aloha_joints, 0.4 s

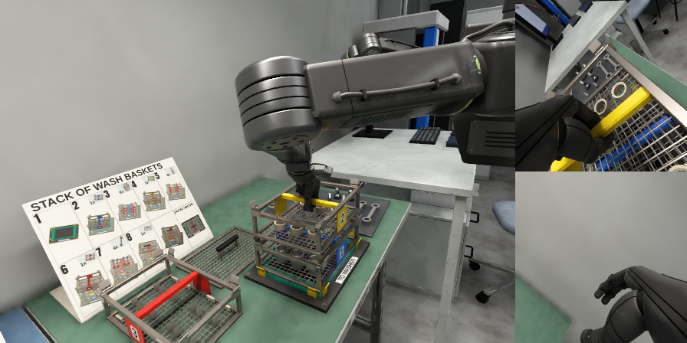R joints 87 71 -70 120 51 -66 54, 562 -282 430, 37 0 -93, 93 0 37, 42, tips 12 12 104, 20 66 106, 6 67 105, -8 34 56, -18 33 50. L joints 90 50 -115 117 83 -36 -19, 423 105 165, 9 10 -99, -11 99 9, 0, tips 14 -38 102, 20 -42 105, 4 -35 101, -8 -36 47, -18 -35 43. Torso joints 859. Base. Camera 97 729 502, 58 -75 -31, -80 -59 -8
[1.566, 0.870, -2.003, 2.050, 1.442, -0.626, -0.334, 0.00, 0.014, -0.038, 0.102, 0.020, -0.042, 0.105, 0.004, -0.035, 0.101, -0.008, -0.036, 0.047, -0.018, -0.035, 0.043, 1.513, 1.231, -1.229, 2.088, 0.897, -1.157, 0.939, 0.52, 0.012, 0.012, 0.104, 0.020, 0.066, 0.106, 0.006, 0.067, 0.105, -0.008, 0.034, 0.056, -0.018, 0.033, 0.050, 0.859, 0.000, 0.000, 0.000]

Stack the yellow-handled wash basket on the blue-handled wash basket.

[1.501, 0.850, -2.017, 2.006, 1.385, -0.579, -0.334, 0.00, 0.017, -0.071, 0.079, 0.013, -0.020, 0.092, 0.003, -0.022, 0.091, -0.008, -0.037, 0.047, -0.018, -0.034, 0.044, 1.513, 1.233, -1.229, 2.091, 0.897, -1.156, 0.941, 0.52, 0.012, 0.012, 0.104, 0.020, 0.066, 0.106, 0.006, 0.067, 0.105, -0.008, 0.034, 0.055, -0.018, 0.033, 0.050, 0.859, 0.000, 0.000, 0.000]
